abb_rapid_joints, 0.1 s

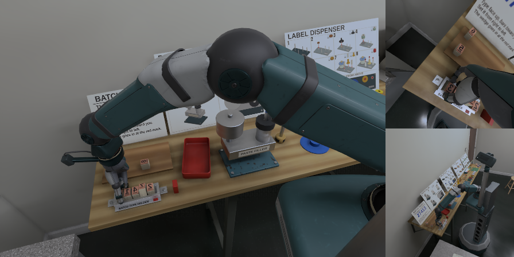R joints -76 58 68 57 66, 175 600 28, -60 -13 -79, 78 11 -61, 0, tips 16 42 123, 23 73 99, 5 40 64. Torso joints 684. Camera -148 335 576, 75 10 -66, 6 -100 -7
MoveAbsJ [-75.7,57.7,67.5,56.8,66.1], vmax, fine, tool0;
g_MoveTo 0.0;
Set_thumb [15.6,42.5,123.1];
Set_index [23.3,73.3,99.2];
Set_middle [5.4,40.0,63.5];
Set_torso [684.3];

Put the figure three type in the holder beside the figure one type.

MoveAbsJ [-75.7,57.8,67.4,56.8,66.2], vmax, fine, tool0;
Set_thumb [22.6,37.9,122.2];
Set_index [23.1,71.1,99.2];
Set_middle [5.3,39.9,63.5];
